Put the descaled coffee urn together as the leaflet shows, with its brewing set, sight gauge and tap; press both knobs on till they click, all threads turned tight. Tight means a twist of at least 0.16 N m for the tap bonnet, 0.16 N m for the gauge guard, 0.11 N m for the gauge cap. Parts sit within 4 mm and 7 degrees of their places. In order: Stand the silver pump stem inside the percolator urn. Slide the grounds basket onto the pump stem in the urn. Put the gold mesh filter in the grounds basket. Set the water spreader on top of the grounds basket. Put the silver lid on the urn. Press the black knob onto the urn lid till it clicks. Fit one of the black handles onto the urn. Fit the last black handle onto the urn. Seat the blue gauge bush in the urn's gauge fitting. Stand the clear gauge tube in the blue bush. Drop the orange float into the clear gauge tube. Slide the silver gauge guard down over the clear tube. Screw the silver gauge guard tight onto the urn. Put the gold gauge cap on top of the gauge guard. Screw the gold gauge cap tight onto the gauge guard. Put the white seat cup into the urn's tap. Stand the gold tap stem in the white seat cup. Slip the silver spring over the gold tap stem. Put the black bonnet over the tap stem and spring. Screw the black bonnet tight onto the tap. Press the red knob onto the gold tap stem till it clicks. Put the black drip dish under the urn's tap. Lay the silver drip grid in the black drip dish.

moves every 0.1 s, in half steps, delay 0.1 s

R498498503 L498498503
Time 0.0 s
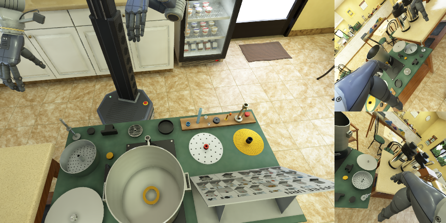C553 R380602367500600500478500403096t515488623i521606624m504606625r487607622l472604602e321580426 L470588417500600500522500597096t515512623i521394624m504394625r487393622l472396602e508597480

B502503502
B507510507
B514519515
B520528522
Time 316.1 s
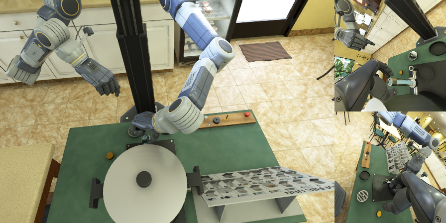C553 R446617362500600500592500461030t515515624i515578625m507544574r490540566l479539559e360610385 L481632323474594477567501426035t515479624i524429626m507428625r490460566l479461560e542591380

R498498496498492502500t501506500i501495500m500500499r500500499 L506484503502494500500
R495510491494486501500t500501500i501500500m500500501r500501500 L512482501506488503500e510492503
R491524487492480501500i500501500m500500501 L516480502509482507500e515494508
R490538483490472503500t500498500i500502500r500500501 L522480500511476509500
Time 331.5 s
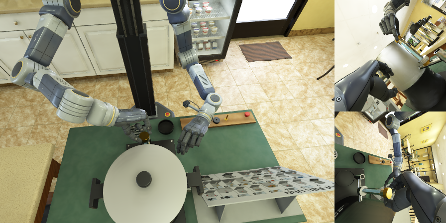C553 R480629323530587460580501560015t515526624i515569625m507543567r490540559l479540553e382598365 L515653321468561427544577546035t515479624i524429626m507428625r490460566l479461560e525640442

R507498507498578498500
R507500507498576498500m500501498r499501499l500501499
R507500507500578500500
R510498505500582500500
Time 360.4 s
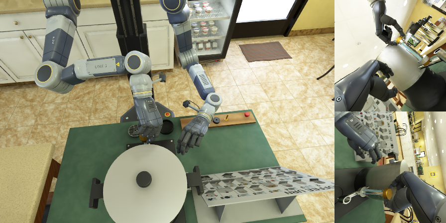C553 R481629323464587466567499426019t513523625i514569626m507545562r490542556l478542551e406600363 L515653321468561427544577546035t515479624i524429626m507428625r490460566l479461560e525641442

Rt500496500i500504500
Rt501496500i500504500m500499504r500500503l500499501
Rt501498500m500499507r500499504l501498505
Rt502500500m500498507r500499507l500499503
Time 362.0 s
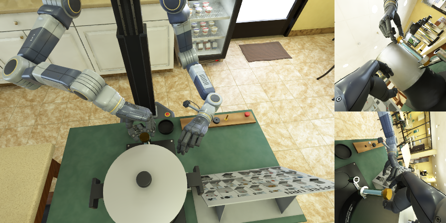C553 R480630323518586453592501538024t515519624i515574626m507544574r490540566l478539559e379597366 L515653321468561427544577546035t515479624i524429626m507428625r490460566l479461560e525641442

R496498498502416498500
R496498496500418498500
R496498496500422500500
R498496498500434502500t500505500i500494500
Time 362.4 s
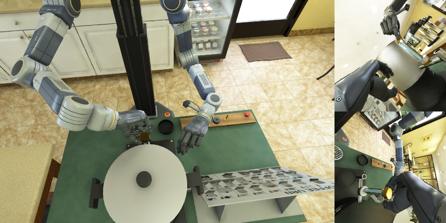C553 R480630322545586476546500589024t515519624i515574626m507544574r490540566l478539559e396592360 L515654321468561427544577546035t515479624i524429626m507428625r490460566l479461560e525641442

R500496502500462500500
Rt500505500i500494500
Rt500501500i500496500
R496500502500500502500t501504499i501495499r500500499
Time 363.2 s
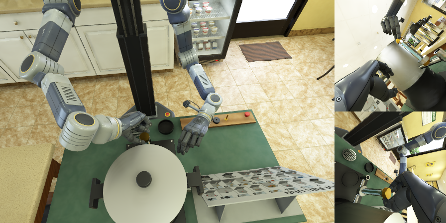C553 R481629323547587485530500595016t515524624i515567625m507544571r490540563l479539557e397590359 L516654321468561427544578546035t515479624i524429626m507428625r490460566l479461560e525641442

R499500508498576500500t502513497m500500497r500500497l500500498e417540527
R501500508500582498500m500500497r500500497l500500498e427528526
R503500508500584498500i501488497m500500497r500500497l500500498e439518524
R503500508500582498500t503512497m500500497l500501498e460510516
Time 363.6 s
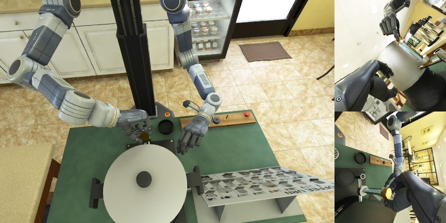C553 R481630323531587461578501563016t513524624i515567625m507544567r490540560l479540555e381596365 L515653321468561427544577546035t515479624i524429626m507428625r490460566l479461560e525641442

R505500509500578498500m500500497r500501497l500501498e487518513
R507500509500576498500e509520507
R507500509500578500500m500501498l500501498e530514497
R509498507500580500500t504512497r499501499
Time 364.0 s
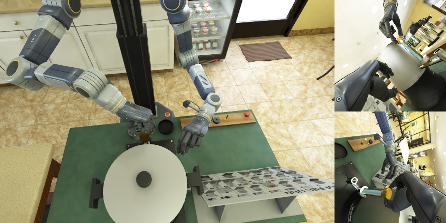C553 R481630323504587450600500509016t513524624i515567625m507544564r490541557l479541552e382599366 L515653321468561427544577546035t515479624i524429626m507428625r490460566l479461560e525640442

R510498505498582500500
R510498503498592500500
R512498501500604500500t505513498r500502499e618494484
R510498503498580500500
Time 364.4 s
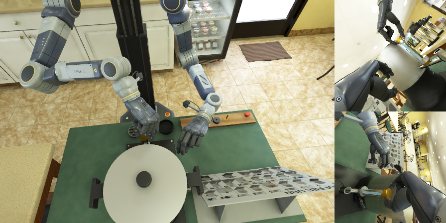C553 R481630323473587459584500445017t513524624i515567625m507545563r490542556l478542551e400601363 L515653321468561427544577546035t515479624i524429626m507428625r490460566l479461560e525641442

R508496505498536500500
hold
hold
Rt504512498i502490498
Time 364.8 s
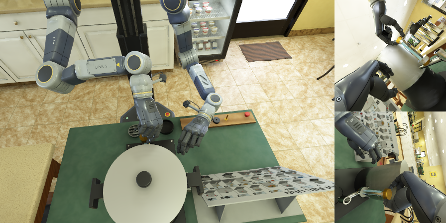C553 R481630323464587467567499425017t514524625i515567625m507545563r490543556l478542551e406600363 L515653321468561427544577546035t515479624i524429626m507428625r490460566l479461560e525641442

Rt501505499i500495499
Rt500499500i500500499
Rt500498500i500501500
R502498504t500497500i500503500
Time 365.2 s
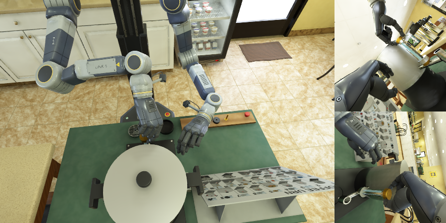C553 R482630323464587467567499426019t514522625i515568625m507545563r490543556l478542551e406600363 L515653321468561427544577546035t515479624i524429626m507428625r490460566l479461560e525641442

Rt500497500i500504500
Rt500497500i500505500m500499504r500499502l500499501
Rt501499500m500499506r500498506l501498505
Rm499500506r500498504l500499504
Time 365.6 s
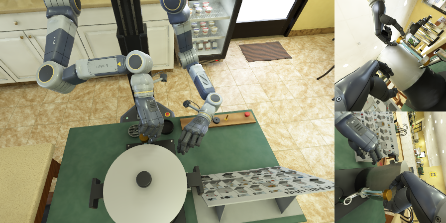C553 R482629323463587467567500426024t514519625i515572625m507544564r490543556l478541551e406600363 L516653321468561427544577546035t515479624i524429626m507428625r490460566l479461560e525641442

Rm499500506r500497504l500499503
Rm500500505r500498504l500500502
R496500504500466502500t500501500m500499503
R491500507500418502500m500500502l501500502
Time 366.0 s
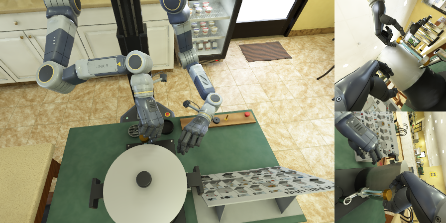C553 R482629323464587465569500428025t515519625i515574625m506544573r490539563l478540556e403600363 L516654321468561427544577546035t515479624i524429626m507428625r490460566l479461560e525641442

R485500506500400500500r500500502e386504514
R485498504500408498500l500500502e404490512
R489498505500416498500r500501501l500500502e429482509
R492500503500420498500r500501501e449482507
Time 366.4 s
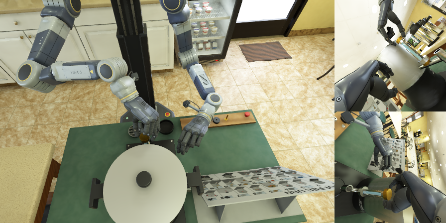C553 R481630324493586450599501488024t515520625i515574625m506543574r490539565l478539558e383599365 L515653321468561427544577546035t515479624i524429626m507428625r490460566l479461560e525641442

R492498499500424500500e472486503
R492498497502424500500
R492498497502420498500
R494498497500416498500
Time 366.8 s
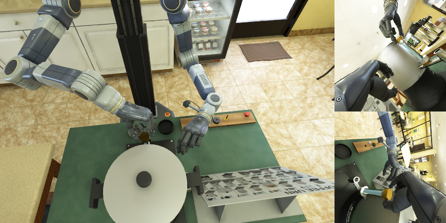C553 R480630323521587455589501545024t515520625i515574625m506543574r490540566l478539559e381597365 L515653321468561427544577546035t515479624i524429626m507428625r490460566l479461560e525641442

R494498497500416500500
R496498496502418500500
R498498496502422500500
R498496498500430500500t500506500i500494500e593448476
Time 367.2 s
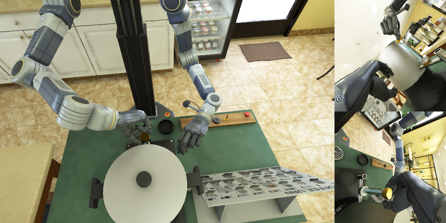C553 R480630323542587473553501585024t515520625i515574625m506543574r490540566l478539559e391594361 L515653321468561427544577546035t515479624i524429626m507428625r490460566l479461560e525641442

R498496500500458500500
Rt500506500i500494500
R498500504t500501500i500494500
Rt501506499i501494499
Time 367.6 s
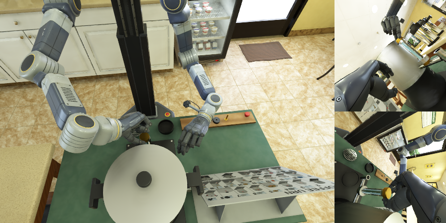C553 R480629323549586489523500597017t514524625i515569626m506543574r490540566l478539559e403587358 L516654321468561427544577546035t515479624i524429626m507428625r490460566l479461560e525640442

Rt502516496i502486496m500500498r500500497l501500498
Rt503524493i504479493m500500497
Rt503525492i504479493m500500497r500500497l501500497
R498500504500506500500t502525492i503478492m500500497r500500497
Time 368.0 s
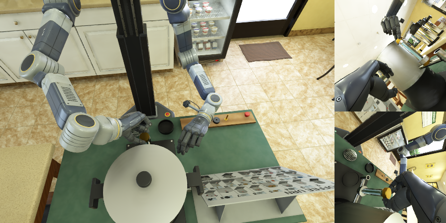C553 R481630323549586489523500597015t515525625i515567625m506544572r490540564l479540558e403587358 L515654321468561427544577546035t515479624i524429626m507428625r490460566l479461560e525640442

R497500506500534500500i502477492m500500497r500500497l500500498
R497500508500562500500t503524492m500500497r500500497l500500498e418540517
R499500510498578500500i503478493m500500497r500500497l500500498e411540525
R501500510500588500500e418534530
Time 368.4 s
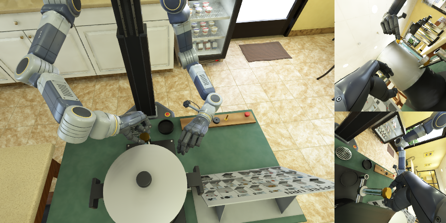C553 R480630323544587477546500589015t514526624i515567625m506544568r490540561l479540555e394592360 L515654321468561427544578546035t515479624i524429626m507428625r490460566l479461560e525641442

R503498510500588498500t505524493m500500497r500501497l500501498e437520525
R505498511500580498500e458506516
R505500509500576498500
R507500509500574498500m500501498r499501499l500501498
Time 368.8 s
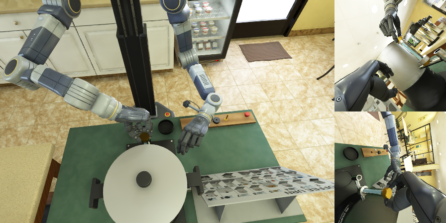C553 R481630323521587455589501545015t513525624i515567625m506544565r490541557l479541553e380596365 L515653321468561427544577546035t515479624i524429626m507428625r490460566l479461560e525640442

R507498509498572498500
R505498507498556498500
R503496508500528498500t510525492r500502499
hold
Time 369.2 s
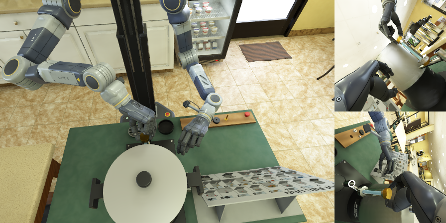C553 R481630322497587450600500494015t510526624i515566625m506545563r490542556l478541551e381596365 L515654320468561427544577546035t515479624i524429626m507428625r490460566l479461560e525641442

hold
R505494511500526500500
R507494509500548500500
R507494511498536500500t512525492
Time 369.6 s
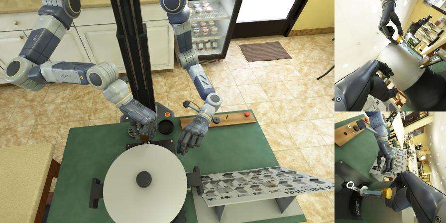C553 R481630322491587451598500481015t510526624i515566625m506545563r490543556l478542551e386598364 L515654320468561427544577546035t515479624i524429626m507428625r490460566l479461560e525641442

hold
hold
hold
R505496507500526500500t513526492i503480493
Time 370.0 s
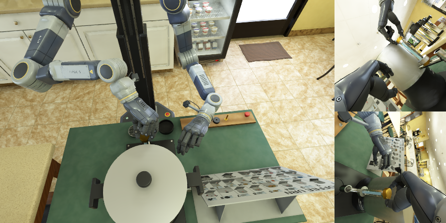C553 R481630323486586452596500471015t510525624i515566625m506545563r490543556l478542551e387598364 L515654320468561427544577546035t515479624i524429626m507428625r490460566l479461560e525641442

R507496507500548500500
R507496509500536498500e541496492
Rt514526492
hold
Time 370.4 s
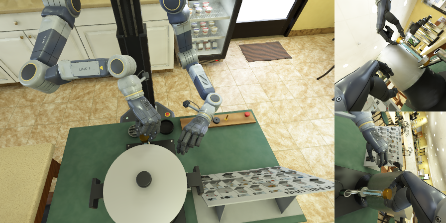C553 R481630323476587456587499450016t514524625i516566625m506545563r490543556l478542551e394598363 L515653321468561427544577546035t515479624i524429626m507428625r490460566l479461560e525640442

hold
R504496502500526500500
R506496501500548500500
R504496500498536500500
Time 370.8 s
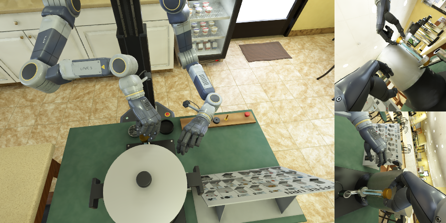C553 R482630323471587460580500440015t519525625i516566625m506545563r490543556l478542551e400598362 L515653321468561427544577546035t515479624i524429626m507428625r490460566l479461560e525640442

R500496500498514500500t502525492
Rt496520494
hold
Rt496514496i502485496
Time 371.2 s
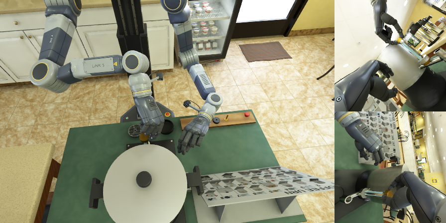C553 R482630324467587463573499432009t524530624i515565625m506545563r490543556l478542551e402598362 L516653321468561427544578546035t515479624i524429626m507428625r490460566l479461560e525640442

Rt499505499i501495499
Rt500499500i500501500
Rt500498500i500502500
Rt500497500i500503500
Rt499497500i500503500
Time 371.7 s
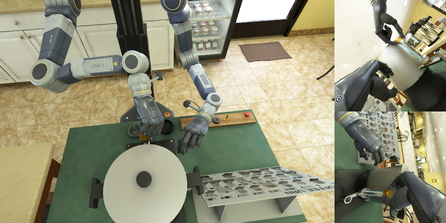C553 R482629324467587463573499432013t525528624i516567625m506545563r490543556l478542551e402598362 L516653321468561427544577546035t515479624i524429626m507428625r490460566l479461560e525640442

Rt494491500i499508500m500499505r500498504l500499504
Rt491490500m500498507l500499503
Rt490491500m500498507r500498507l501498505
Rt495497500i500501500m500500506r500500504l500500503
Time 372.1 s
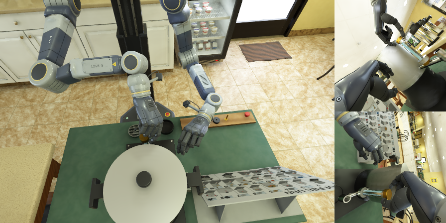C553 R482629323466587463573499432026t518518624i515575625m506543568r490541560l478540554e402598362 L515654321468561427544577546035t515479624i524429626m507428625r490460566l479461560e525640442

Rt498501500m500501504r500500504l500500503
Rt500502500m500501503l500500503
Rr500500502l500500502
Rl501500501
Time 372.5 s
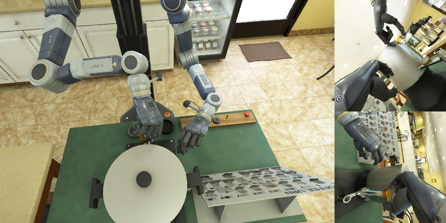C553 R482629323466587463573499432027t515518624i515576625m506543574r490541565l478540558e402598362 L515653321468561427544577546035t515479624i524429626m507428625r490460566l479461560e525640442

Rr500499501l501500501
Rr500499501 Li500499500
Rl500499501 Lt500503501i500495501m499504498
Lt500513502i497484502m499516488
Lt500525500i494475500m499527468
Lt500528498i493474497m500522459
Lt500521497i494482496m501510466
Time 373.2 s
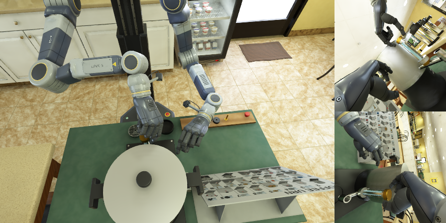C553 R482629323466587463573499432027t515518624i515576625m506543574r490540566l478539560e402598362 L515653321468561427544577546052t515497626i519407627m505452601r490460566l479461560e525640442

Lm501502485
Lm500501494
Lm500500497
R498498502 Lt500496501i500504501
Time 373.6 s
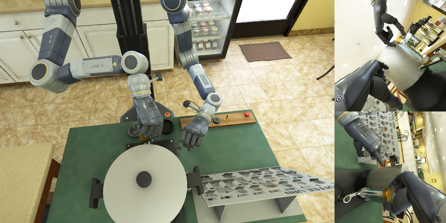C553 R482629323466587463573499432027t515518624i515576625m506543574r490540566l478539560e402598362 L515653321468561427544577546072t515512623i515394624m506457576r490460566l479461560e525640442

R498494502 L499500506500502498500t500489501i500512502
R494486499 L503502510502504496500t500488501i500514501
R488478499498498496500 L508504519505508494500t500487500i500514500
R478470498495494489500 L513508528507512491500t500488500i500512500
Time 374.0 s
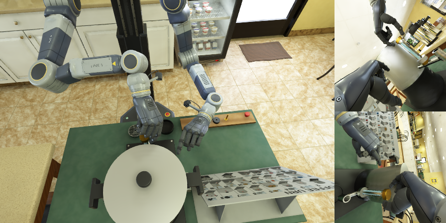C553 R481628323467587463573499432027t515518624i515576625m506543574r490540566l478539560e401597362 L516654322468562429546576546053t515501624i515408625m506456575r490460566l479461560e526640442

R464462494494490481500 L520514538509516487500t500487500i500513500
R451456489491488475500e416512517 L525518549512522483500t500487500i500513500
R439466485489486467500e395528537 L532522560512528477500t500489500i500512500
R431482485486484462500e384552566 L537526568513530473500t500491500i500510500
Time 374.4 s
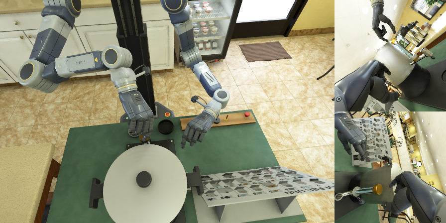C553 R474619320484588455577483438027t515518624i515576625m506543574r490540566l478539560e383601366 L521658331466571438560567543030t515485624i515424625m506457575r490460566l479461560e532639444

R427502484483484456500e385572600 L540528575513532469500t500491500i500505500
R425522484483484454500 L542530579512534467500t500502500i500501500
R431550487483486454500 L544532581508534467500t501495499i501508499m500500499r500500499l500500499e542478519
R439570486481488454500 L544532581506534466500t500497500i500502500m500499500r501500500l500501500e538480522
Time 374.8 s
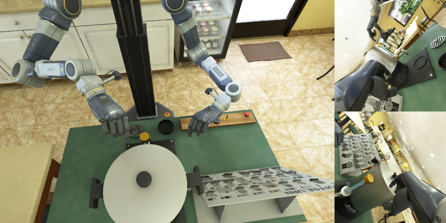C553 R459622316518582445573451452027t515518624i515576625m506543574r490540566l478539560e361617392 L531665348471583452583547531020t515479624i515430625m506457574r490460566l479461560e540635448

R449584487482492460500 L543534583504534466500t501492499i501506499m500500499r500500499e528484525
R457590489485494466500 L542534581501532468500t501484496i502514496m500500497r500500497l500500498e517486528
R466586494489494475500 L542532579497530468500t499500500i499498500m500500501r500500501l500499500e509488533
R474576495492496483500 L540532577495530469500t499505501l500500501
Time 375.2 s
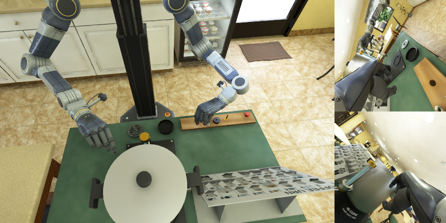C553 R450640313542566438558428463027t515518624i515576625m506543574r490540566l478539560e355620406 L541673366482589459597524510002t516466622i517442623m506456572r490460564l478461558e543632455

R486558499497498490500 L535530570495526473500m500500502r500500502
R496542502 L530528561494522477500
R500528502498500498500 L523524547494518483500e476508514
R500516500 L518522534495512487500e451528487
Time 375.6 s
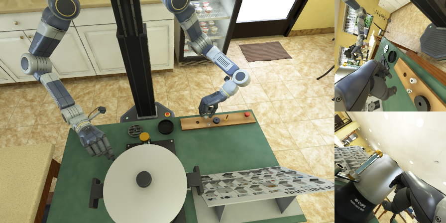C553 R447651313548561437554423465027t515518624i515576625m506543574r490540566l478539560e356621406 L548679379491590457600507493014t515474624i515433625m506456575r490460566l478461560e542632460

R500506500500500500500 L512518523497508492500e452528479
L504514515e473514487
L501510508500502498500
L500506502
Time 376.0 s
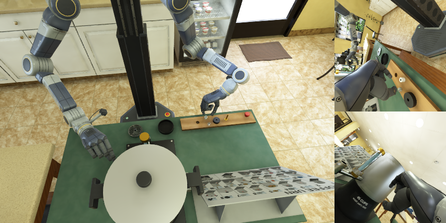C553 R448654312548561437553423466027t515518624i515576625m506543574r490540566l478539560e357622406 L551683385493589455599500486015t515474624i515433625m506456574r490460566l478461560e533636458

hold
L500500502
hold
hold
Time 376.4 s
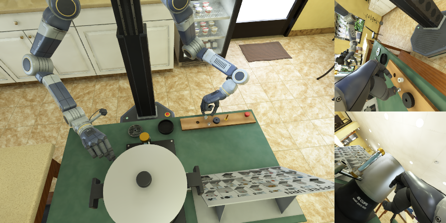C553 R448653312548561437553423466027t515518624i515576625m506543574r490540566l478539560e357622406 L551684385494589455599500486015t515474624i515433625m506456574r490460566l478461560e533636458

hold
hold
L498498500
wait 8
L498510504
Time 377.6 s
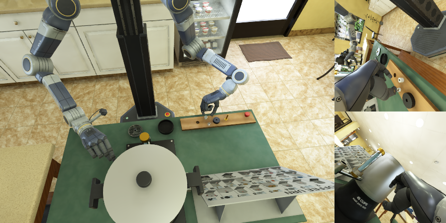C553 R448653312548561437553423466027t515518624i515576625m506543574r490540566l478539560e357622406 L551684384494589455599500486015t515474624i515433625m506456574r490460566l478461560e533636458

L497522506e485506494
L497528508e483508492
L497528508
L499524506
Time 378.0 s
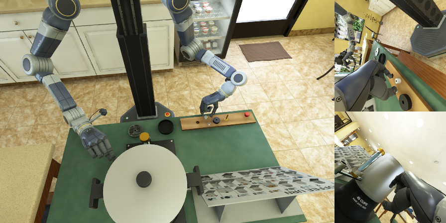C553 R448653312548561437553423466027t515518624i515576625m506543574r490540566l478539560e357622406 L551689385494589455599500486015t515474624i515433625m506456574r490460566l478461560e530638457

L498518502
L498510502
hold
hold
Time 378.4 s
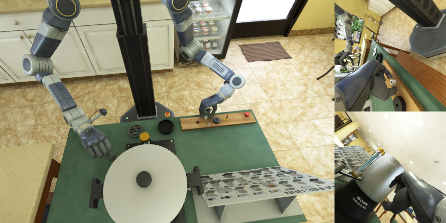C553 R448653312548561437553423466027t515518624i515576625m506543574r490540566l478539560e357622406 L550692386494589455599500486015t515474624i515433625m506456574r490460566l478461560e530638456

Lt500496500i500503500
hold
Lt500496500i500504500
Lt500496500i500504500
Li500504500
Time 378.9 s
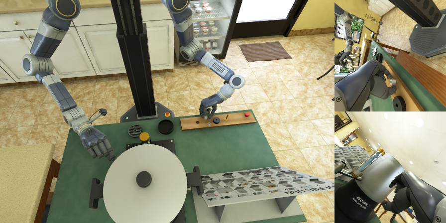C553 R448653312548561437553423466027t515518624i515576625m506543574r490540566l478539560e357622406 L550692386494589455599500486009t515470624i515436625m506457574r490460566l478461560e530638456

Lt500497500i500504500
Lt500497500i500504500
Lt500496500i500504500
Lt500499500i500502500
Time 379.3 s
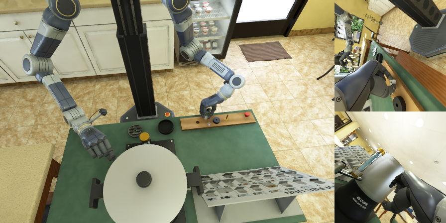C553 R448653312548561437553423466027t515518624i515576625m506543574r490540566l478539560e357622406 L550692386494589455599500486004t515467624i515440626m506457574r490460566l478461560e530638456

Lt501495498i501505498m500500498r500500498l501499498
Lm500500497r500500497
Lt501493498i501507498m500500497r500500497l501500497
Li501506499m500500497r500500497l500500497
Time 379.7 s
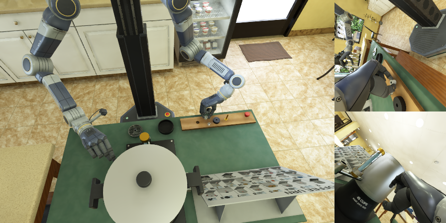C553 R448653312548561437553423466027t515518624i515576625m506543574r490540566l478539560e357622406 L550692386494589455599500486003t515467624i516441625m506456572r490460564l479460558e530638456

Lt500494499m500500497r500500497
Lm500500497l500500498
hold
L498496500m500500497r500499498l500499498
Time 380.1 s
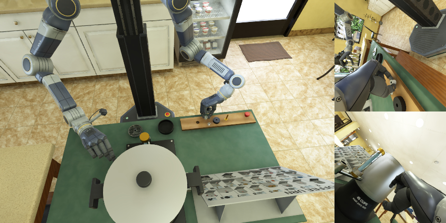C553 R448653313548561437553423466027t515518624i515576625m506543574r490540566l478539560e357622406 L550692386494589455599500486003t515467624i516441626m506456569r490460561l479461555e530638456

L494490497
L487482493500498500500
L477478488500496500500e471510489
L462470478498494500500e456516479
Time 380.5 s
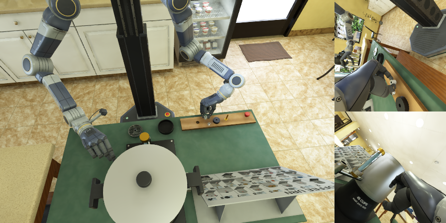C553 R448653312548561437553423466027t515518624i515576625m506543574r490540566l478539560e357622406 L549689384494589455599500487003t515466624i516441626m506456566r490459559l478460553e527639455

L449464468498494500500e445518470
L438460461500492500500e436516463
L428460456500490500500e432512463
L423458452500490500500e439508471
